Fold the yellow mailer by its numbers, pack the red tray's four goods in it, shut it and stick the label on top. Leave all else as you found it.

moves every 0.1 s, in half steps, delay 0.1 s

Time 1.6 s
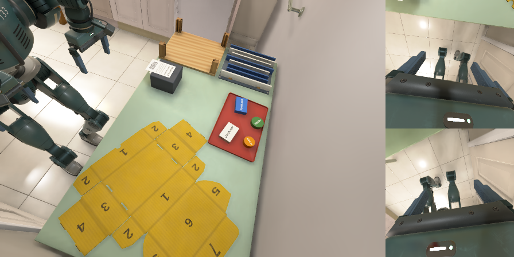C558 R379640337501600500460500409110e322558295 L426627389500600499458500409110e429585464

hold
B502502498
B505506494
B511512488
B517518481
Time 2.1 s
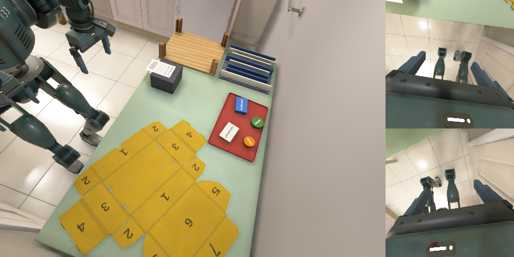C558 R381640337501600500458501409110e323558296 L428627389500600500457500410110e433585463

B522523476
B526527471
B530531467
B533534464
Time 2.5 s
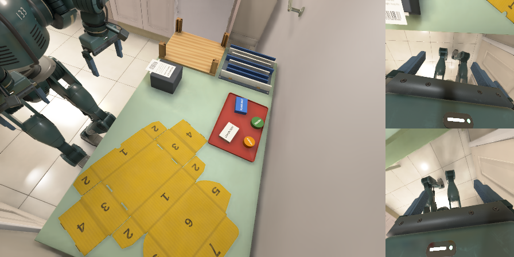C558 R389640338501600500451500413110e328558302 L441627386500600499450500414110e451585459

B535535463
B535536462
B534535463
B533534464
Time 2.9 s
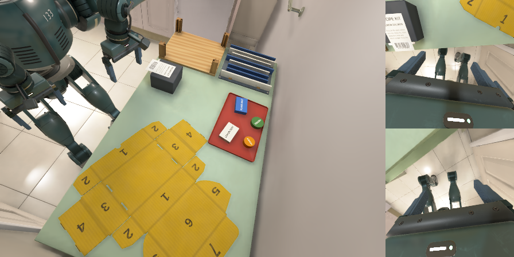C558 R401640339501600500442500419110e336558310 L458627380500600499440500420110e476585452

B530530467
B527527470
B522523475
B517519481
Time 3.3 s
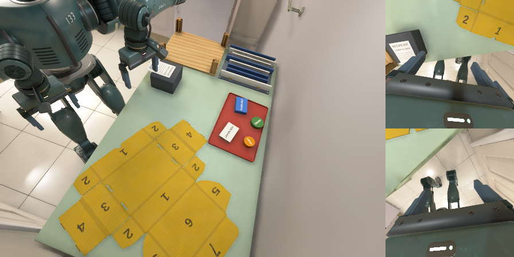C558 R410640338501600500435500424110e343558315 L470627374500600500434500425110e495585444

B512513487
B506506493
hold
hold
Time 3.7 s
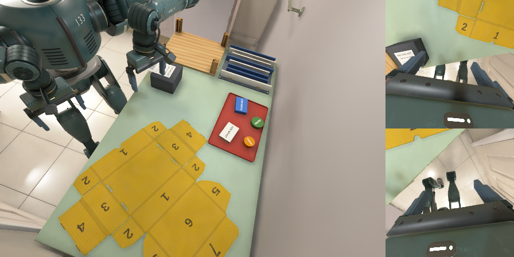C558 R413640338500600500433500426110e345558316 L474627372500600500432500427110e500585442

hold
hold
hold
hold
R497498495500502500500
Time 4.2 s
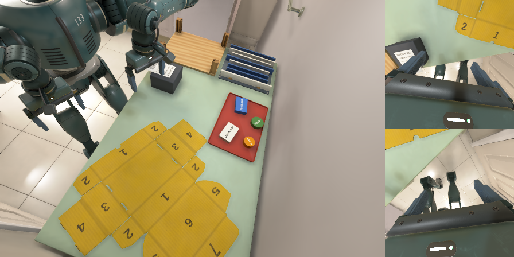C558 R413640338501600500433500426110e345558316 L474627372500600499432500427110e500585442

R495494487499506498500
R492490477496508497500
R490486469495512496500e470500507
R486484462494516494500e461500508
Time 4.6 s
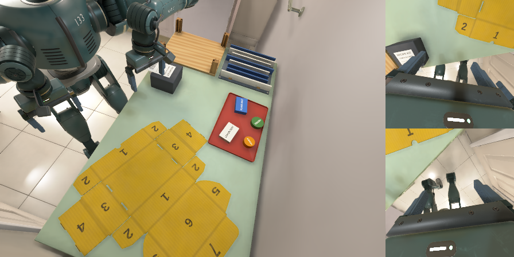C558 R411638333502600498429500430110e341558317 L474627372500600499432500427110e500585442

R481482456496518493500e454504507
R475478450496520493500e445510507
R471476447496524493500e439514510
R466476446497526490500e435520510
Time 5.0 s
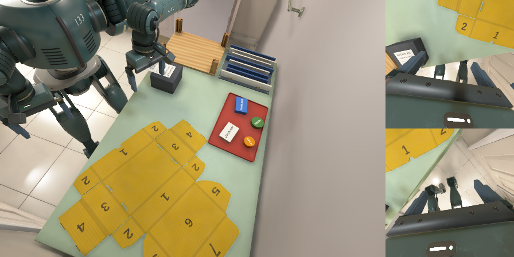C558 R406634323507600495419503441110e330560318 L474627372500600499432500427110e500585442

R461478444499528489500e430526509
R457482446499528489500e431532508
R454486450501528488500e430542509
R455492454505526488500e430550506
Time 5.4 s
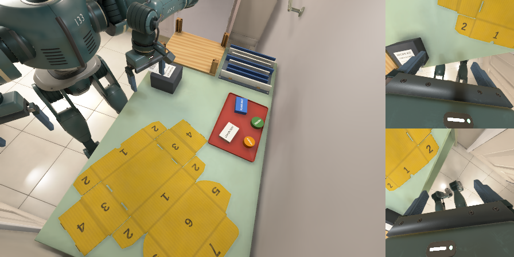C558 R398629312514599492409510459110e315568320 L474627372500600499432500427110e500585442

R455498459507524487500e434558504
R458504464509524488500e441564500
R463512470511522487500
R472518479514518488500
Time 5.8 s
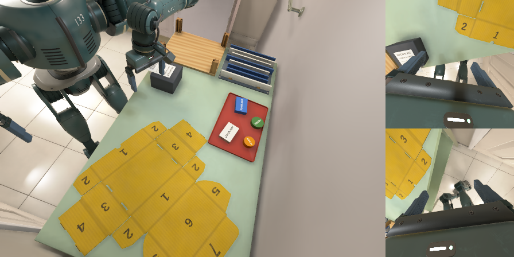C558 R388630304523597496405522476110e302582320 L474627372500600499432500427110e500585442

R481524485514512488500e470582487
R492528493515508490500e482584480
R504530498516504491500e498586471
R514530504515500494500e511584467
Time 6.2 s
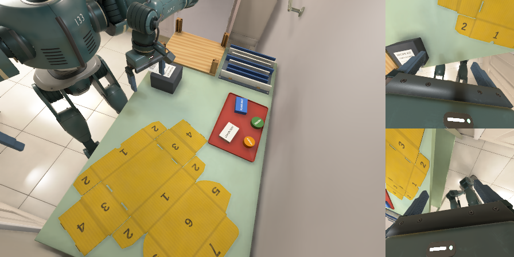C558 R386635302531595505406532486110e298599316 L474627372500600499432500427110e500585442

R524530510513496495500e521578463
R533528514510490497500e532568462
R540524519506488499500e544560460
R544520522505486502500e553548460 Le500500500
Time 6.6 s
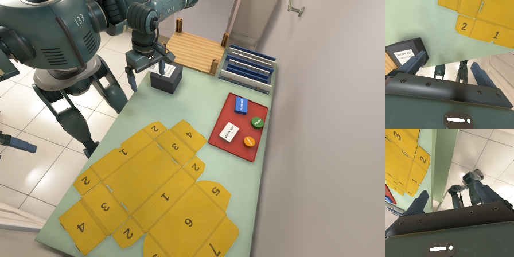C558 R392641304533593514408535483110e304614308 L474627372500600499432500427110e500584442

R545514524502484504500e558532460
R548508526498480505500e568524458
R548506526495480507500e572512461
R543504525491482509500e566502466
